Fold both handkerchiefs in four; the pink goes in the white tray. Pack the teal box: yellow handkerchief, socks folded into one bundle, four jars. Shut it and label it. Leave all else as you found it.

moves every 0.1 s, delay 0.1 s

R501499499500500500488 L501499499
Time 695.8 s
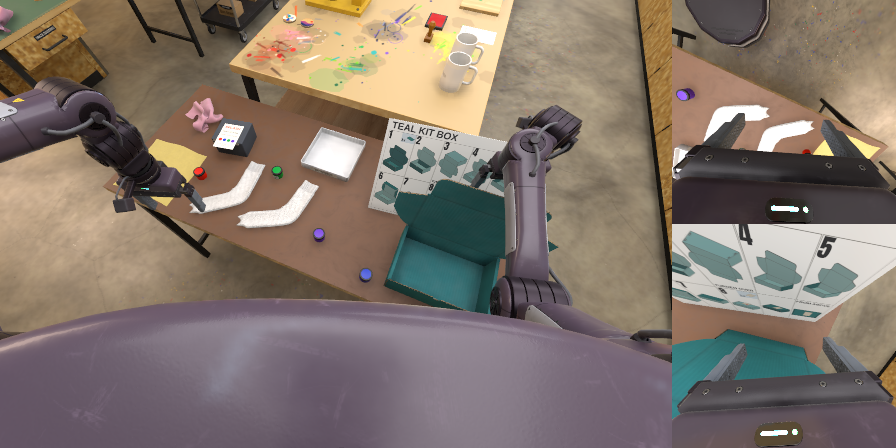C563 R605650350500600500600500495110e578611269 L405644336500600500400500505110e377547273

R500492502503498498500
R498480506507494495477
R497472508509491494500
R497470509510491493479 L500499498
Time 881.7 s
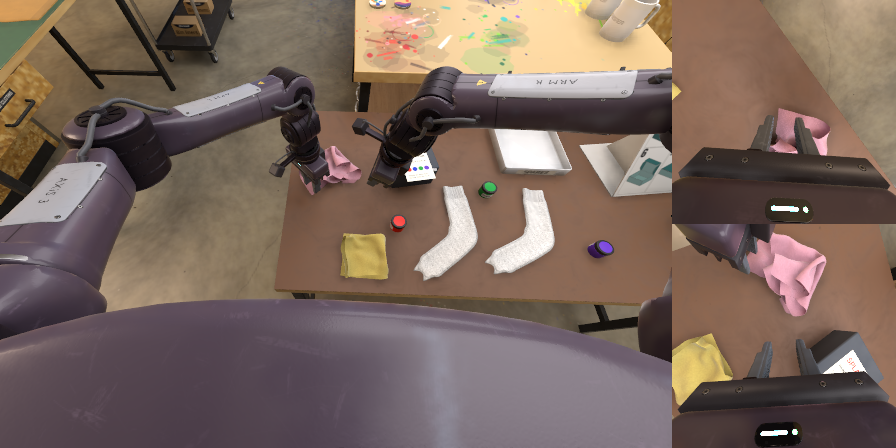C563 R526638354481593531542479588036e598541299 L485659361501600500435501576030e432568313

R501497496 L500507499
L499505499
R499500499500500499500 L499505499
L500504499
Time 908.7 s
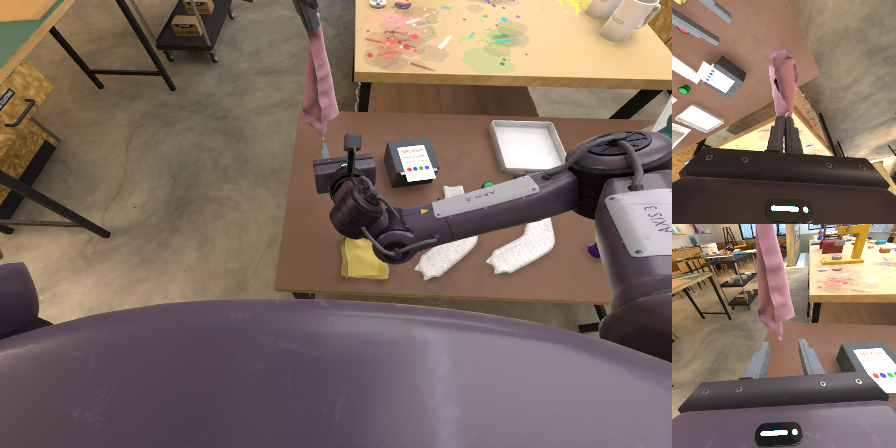C563 R501611354486534593599500515040e588568301 L491568385519591537429487569002e428508304

L500499498504516507500
L499499498504516507500
L499499498503516508500
L500499498503517508500
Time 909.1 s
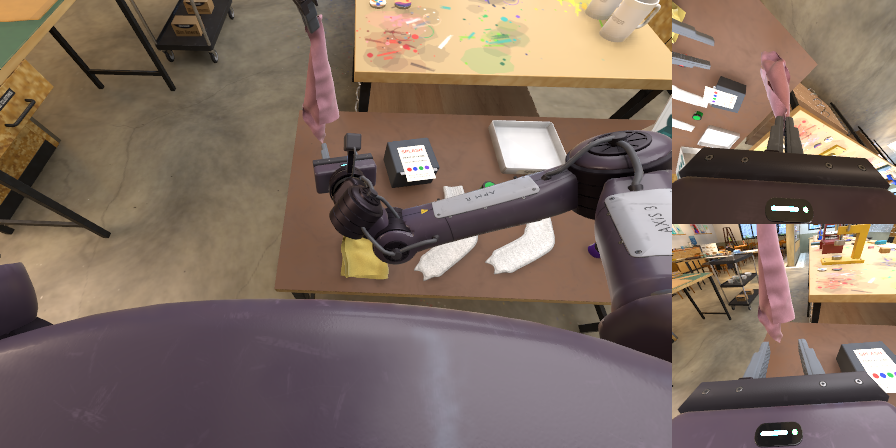C563 R501611354486534593599500515040e588568301 L491568385518591537450476583002e429506303

L500500498503517508500
L500500498503516507500
L499499498503516507500
L499499498503517508500
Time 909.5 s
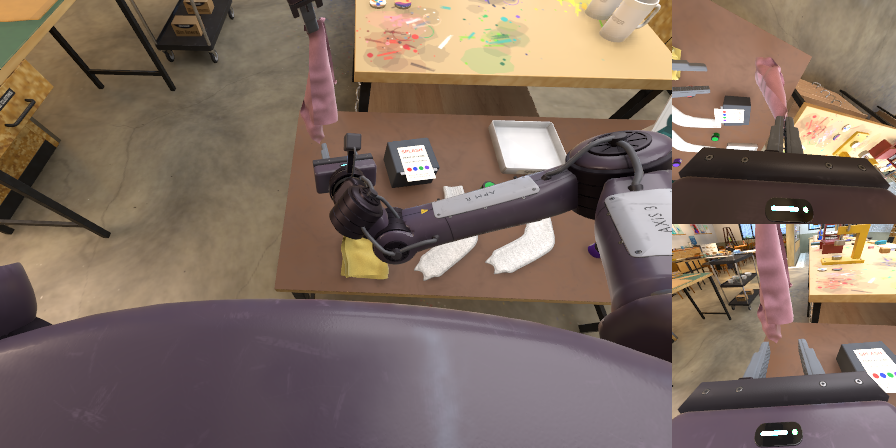C563 R501611354486534593599500515040e588568301 L491569385516592536476468592002e430505302

L500499498503517508500
L500499498503516508500
L500499498503516507500
L499499498503517507500
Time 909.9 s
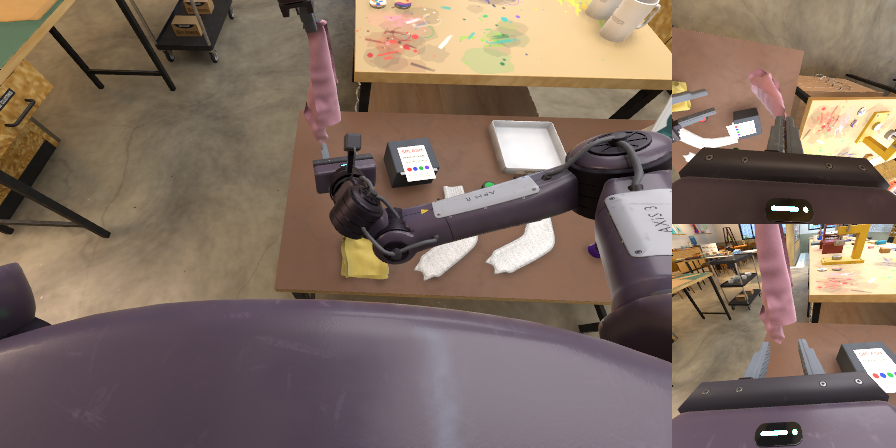C563 R501611354486534593599500515040e588568301 L491568385514592536504463593002e431503301

L499500498503517508500e507495497
L500499498503516508500
L500499498502516508500
L500499498502517507500
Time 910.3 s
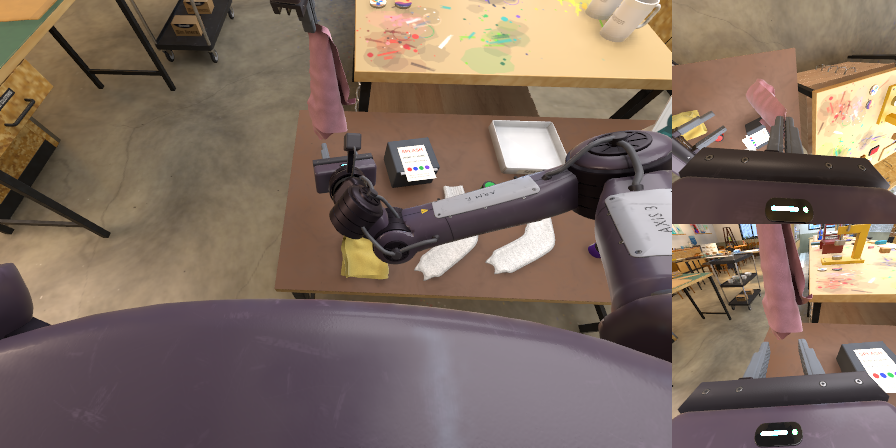C563 R501611354486534593599500515040e588568301 L490568385513592537532461587002e433500300

L499499498503517507500
L498499498503516507500
L499499498502516508500
L500500498502515507500
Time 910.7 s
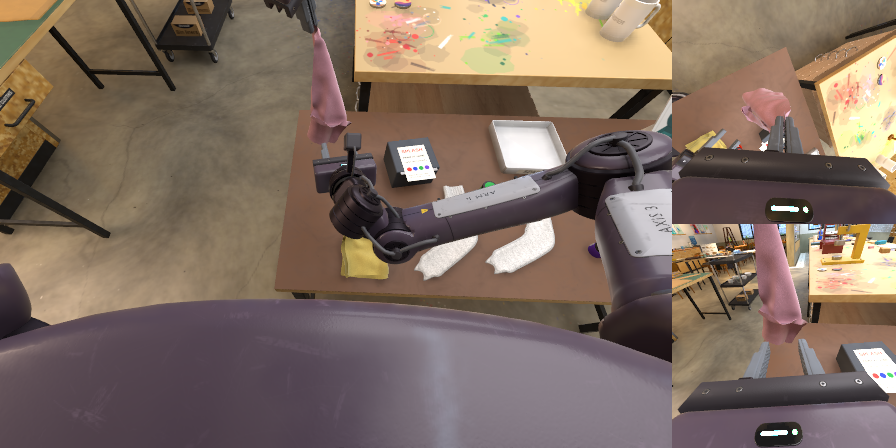C563 R501611354486534593599500515040e588568301 L490568384512592537557463574002e435498298

L501499499501510504500
hold
hold
L499500498
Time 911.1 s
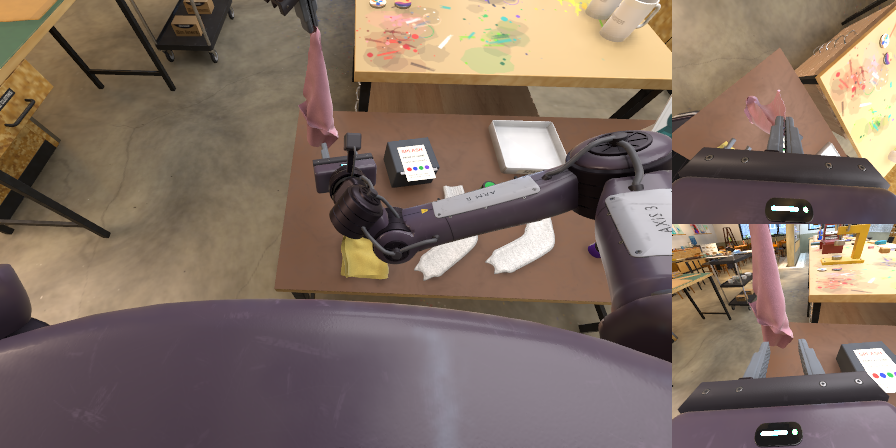C563 R501611354486534593599500515040e588568301 L490568384512592536567466566002e435498298

hold
L500499498501503502500
L500499498502510505500
L500499498502515507500e502504504
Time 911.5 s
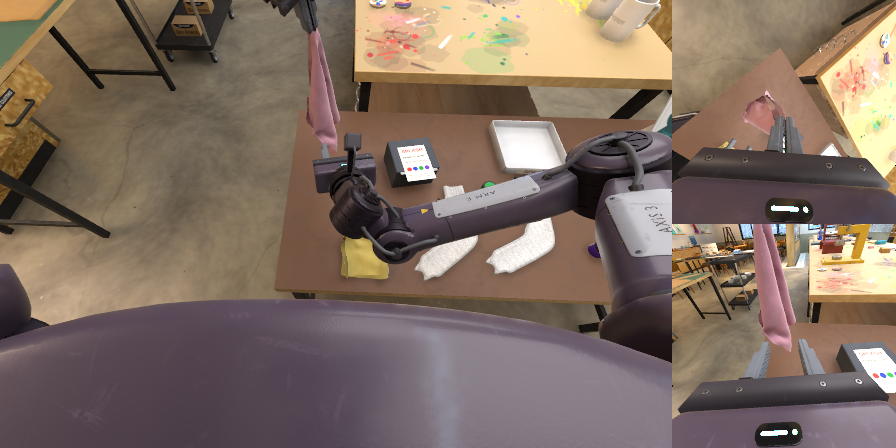C563 R501611354486534593599500515040e588568301 L490568384511592537570467563002e436497298

L499499498502517507500
L499500499502517508500
L499499498502517508500e505502502
L500499498502516508500
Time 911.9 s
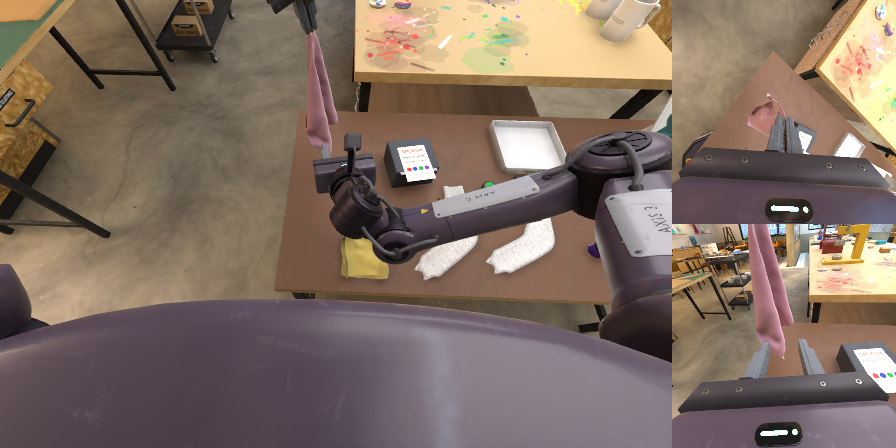C563 R501611354486534593599500515040e588568301 L490568384509592537587474542002e436498298

L499499498502516507500
R500499498 L500499498502517507500
L499500498501517508500e503503504
L500499498501517508500
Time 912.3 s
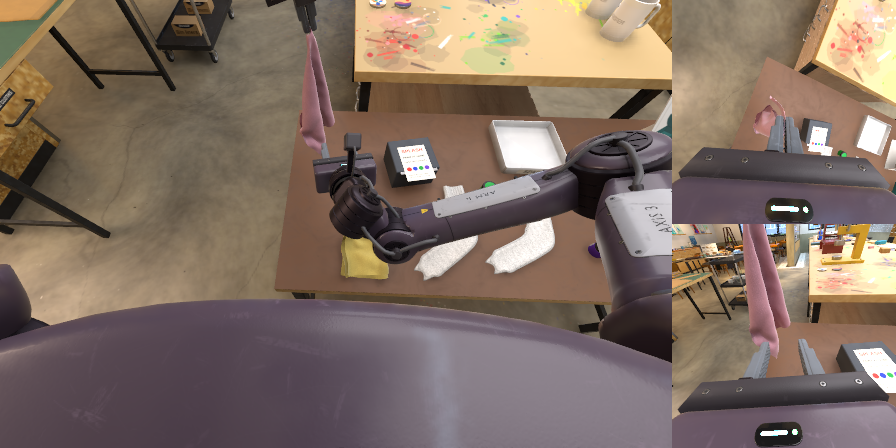C563 R501611354486534593599500515040e588568301 L490568384508592537597484517002e437497298

L499499498502516508500e504503503
L499499498502517508500
L500500498501517507500e502504504
L500499498501517507500
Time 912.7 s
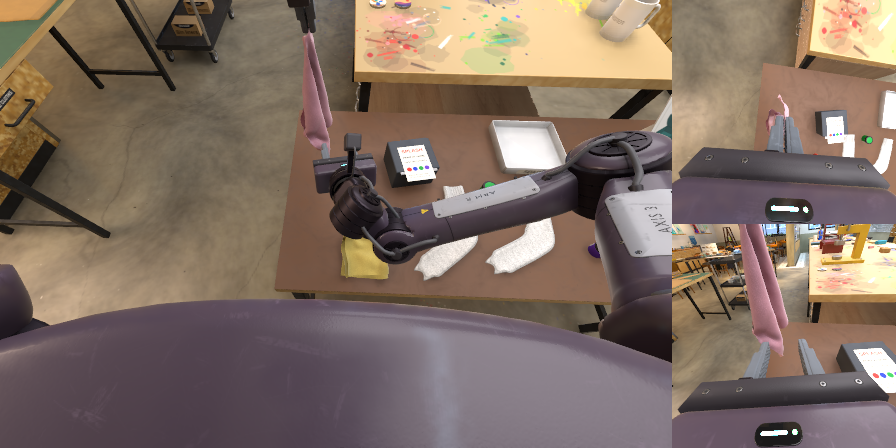C563 R501611354486534593599500515040e588568301 L489568384507593537600496492002e437498298

L499500498501516508500
L499499498502516508500e505501501
L500499498502517508500e502505504
L499499498501517507500
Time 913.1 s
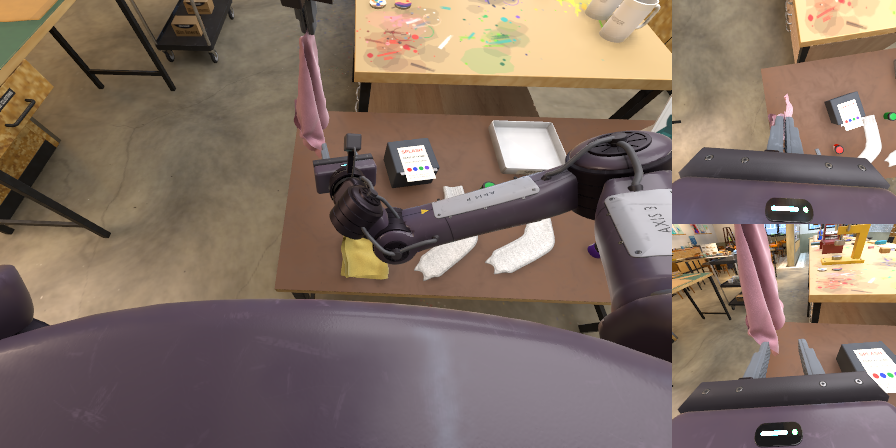C563 R501611354486534593599500515040e588568301 L489568383505593538594508467002e437498298

L499499498500517507500
L500499498501517508500e505503503
L500499499501516508500
L499500499501516508500
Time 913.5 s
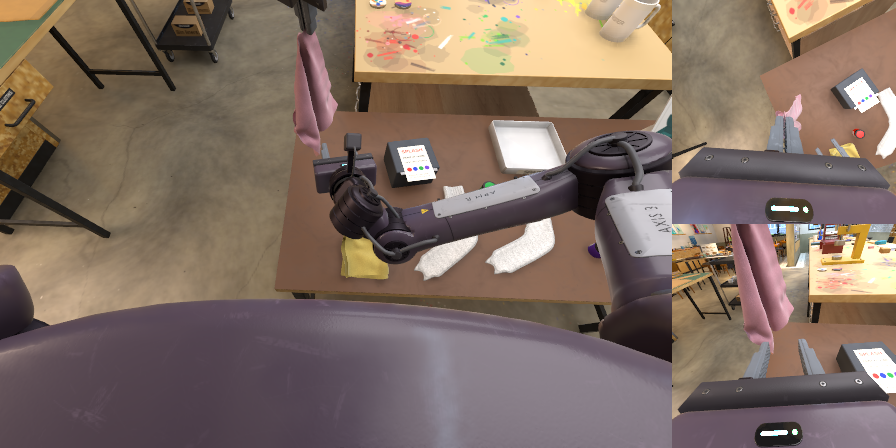C563 R501611354486534593599500515040e588568301 L489568383504593537581519444002e438498298

L499499498501517508500
L499499497501517507500e502503503
L500499498501517507500
L499500499500516508500
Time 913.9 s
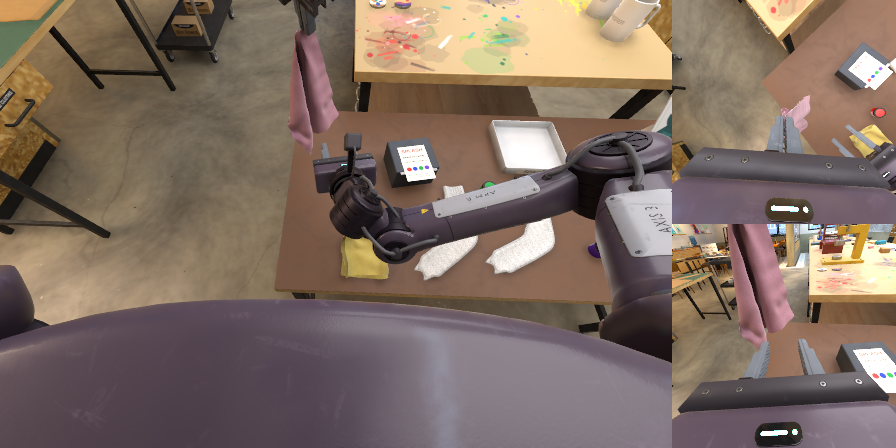C563 R501611354486534593599500515040e588568301 L489568383503593538561528426002e439497298

L499499498500516508500e506500502
L500498498501517507500e501504504
L499499498501517507500
L499500498500517508500
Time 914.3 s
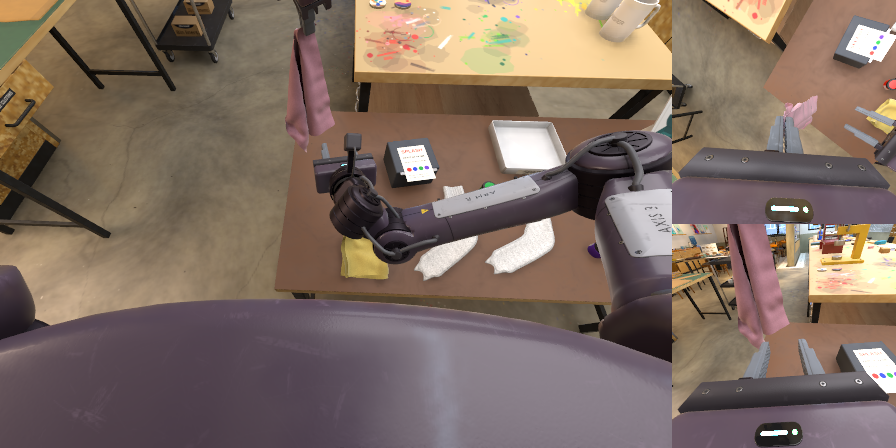C563 R501611354486534593599500515040e588568301 L489568383502593538537535414002e439497298

L500499498500517508500e505503504
L500499498500517508500
L499500498500516508500
L499500498500516508500e505501501
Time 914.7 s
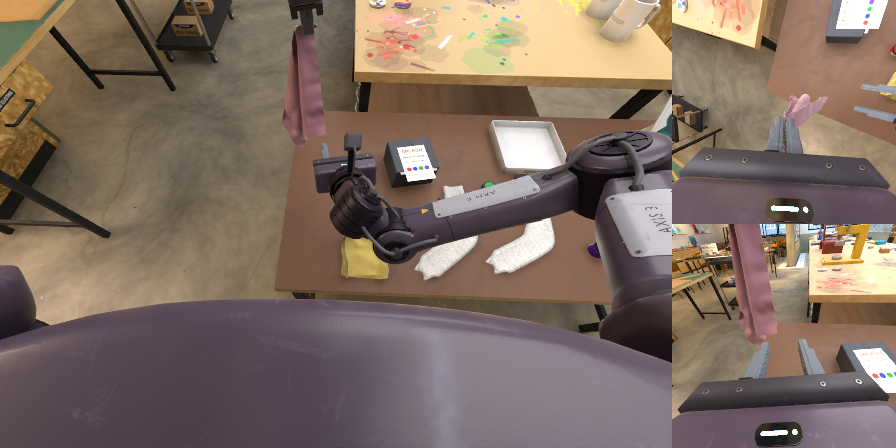C563 R501611354486534593599500515040e588568301 L489568383500593537509537408002e441496298

L499499498500517508500e502504504
L499499498500514506500
hold
hold
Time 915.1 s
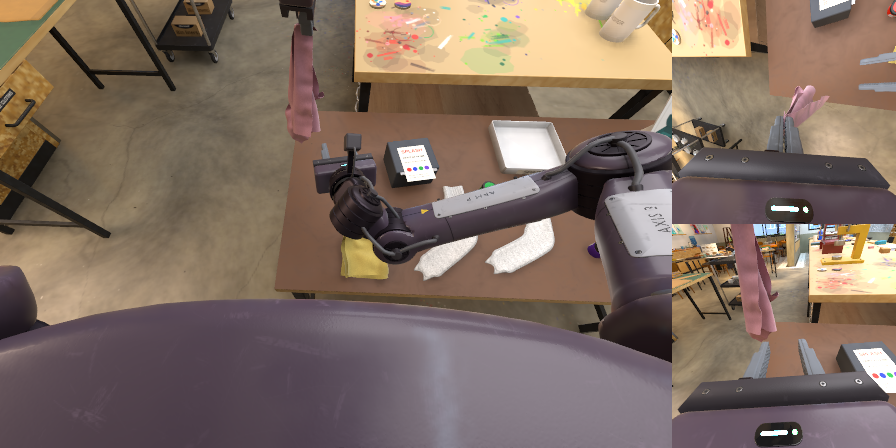C563 R501611354486534593599500515040e588568301 L489569383499593538485537408002e441497298

hold
hold
hold
hold
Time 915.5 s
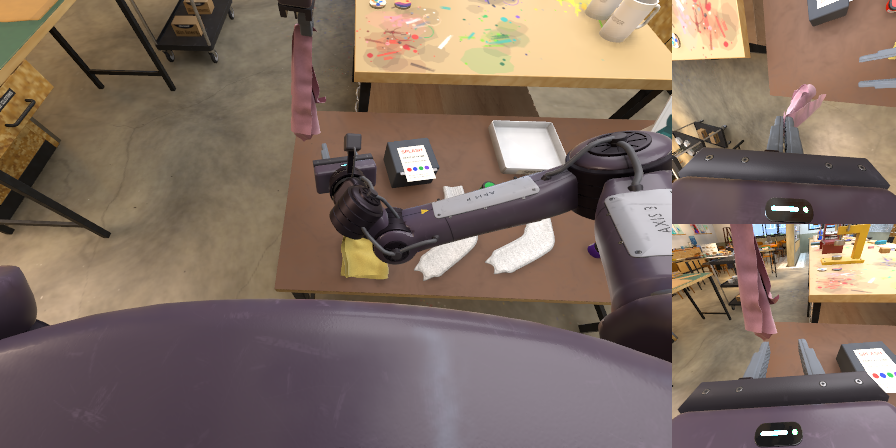C563 R501611354486534593599500515040e588568301 L489569383499593537485537408002e441497298

hold
hold
hold
hold
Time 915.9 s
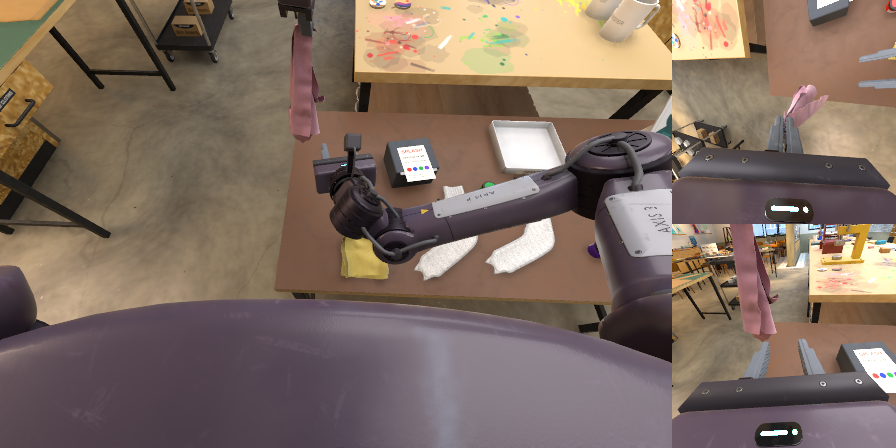C563 R501611354486534593599500515040e588568301 L489569383499593537485537408002e441497298

hold
hold
hold
hold
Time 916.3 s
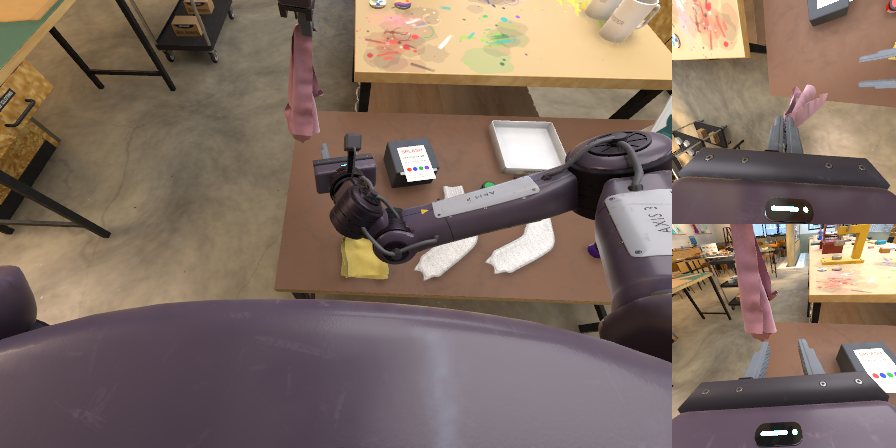C563 R501611354486534593599500515040e588568301 L489569383499593537485537408002e441497298

hold
hold
hold
hold
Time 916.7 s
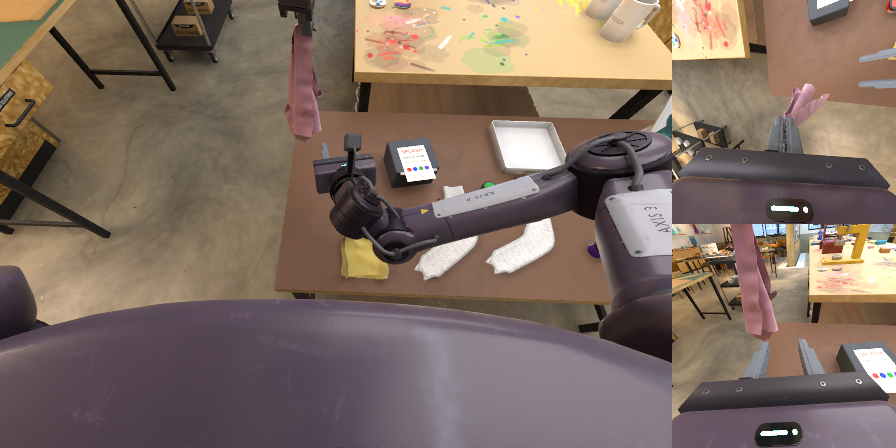C563 R501611354486534593599500515040e588568301 L489569383499593537485537408002e441497298

hold
hold
hold
hold
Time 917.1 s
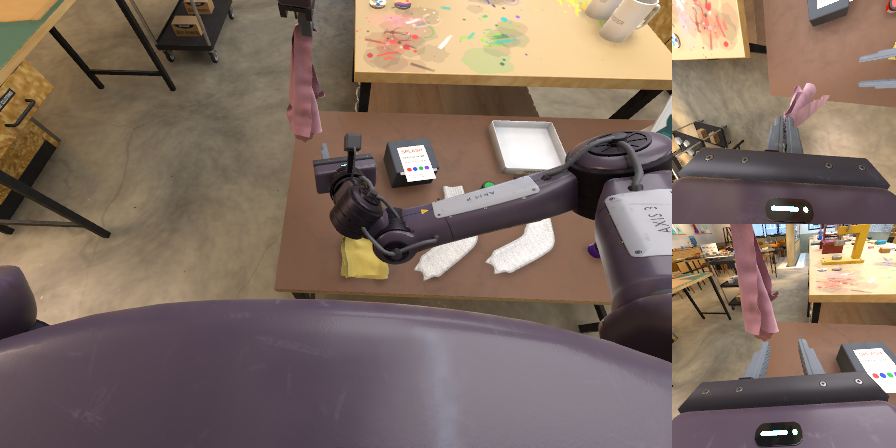C563 R501611354486534593599500515040e588568301 L489569383499593537485537408002e441497298

hold
hold
hold
hold
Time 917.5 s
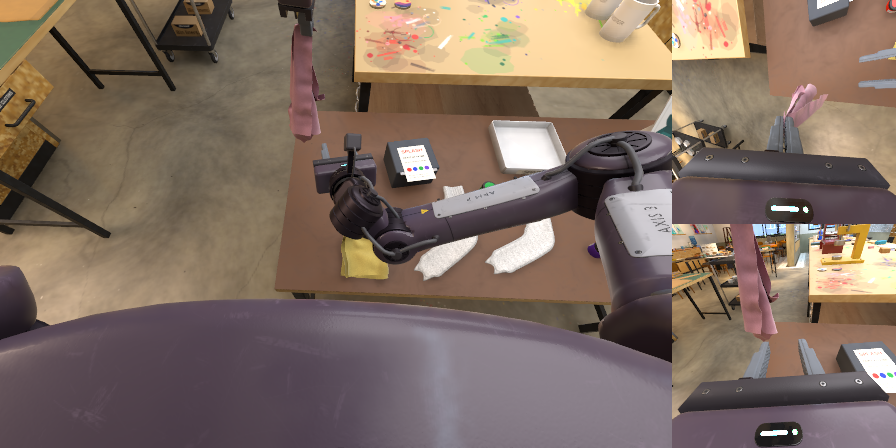C563 R501611354486534593599500515040e588568301 L489569383499593537485537408002e441497298

hold
hold
hold
hold
